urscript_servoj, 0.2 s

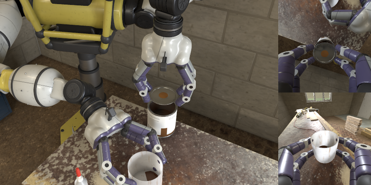R joints 84 -10 -82 70 -146 37 -40, 834 477 75, 58 74 -34, 78 -62 -2, 91, tips 30 -58 235, 29 58 235, -29 58 235, -29 -56 234. L joints -13 134 24 108 -49 81 -60, 576 504 173, 0 0 -100, 1 -100 0, 84, tips 30 55 234, 29 -55 234, -29 -53 234, -29 55 234. Torso joints 400. Camera 1295 553 779, -75 -14 -64, -18 98 -1
servoj([1.4575, -0.1825, -1.4390, 1.2213, -2.5499, 0.6499, -0.6932]) # right
rq_move(140) # right
set_thumb([0.030, -0.058, 0.235]) # right
set_index([0.029, 0.058, 0.235]) # right
set_middle([-0.029, 0.058, 0.235]) # right
set_ring([-0.029, -0.056, 0.234]) # right
servoj([-0.2351, 2.3359, 0.4247, 1.8805, -0.8520, 1.4129, -1.0440]) # left
rq_move(149) # left
set_thumb([0.030, 0.055, 0.234]) # left
set_index([0.029, -0.055, 0.234]) # left
set_middle([-0.029, -0.053, 0.234]) # left
set_ring([-0.029, 0.055, 0.234]) # left
set_torso([0.400])

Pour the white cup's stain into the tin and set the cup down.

servoj([1.4210, -0.1889, -1.4399, 1.2230, -2.6343, 0.6592, -0.6539]) # right
rq_move(159) # right
set_thumb([0.030, -0.049, 0.234]) # right
set_index([0.029, 0.044, 0.233]) # right
set_middle([-0.029, 0.044, 0.233]) # right
set_ring([-0.029, -0.043, 0.233]) # right
servoj([-0.2347, 2.3331, 0.4249, 1.8799, -0.8514, 1.4122, -1.0452]) # left
rq_move(168) # left
set_thumb([0.029, 0.046, 0.233]) # left
set_index([0.032, -0.041, 0.232]) # left
set_middle([-0.026, -0.041, 0.232]) # left
set_ring([-0.026, 0.041, 0.232]) # left
